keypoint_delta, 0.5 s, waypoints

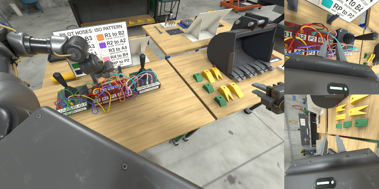R 522 388 327, 4 44 90, 42 81 -41, 27. L -194 474 528, 16 78 61, 89 -39 25, 27. Base. Head 25 53. Camera 694, 0 80 60, 100 0 0

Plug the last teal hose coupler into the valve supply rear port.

R501500500 L503443476594420489616454514 B500500500 E500500
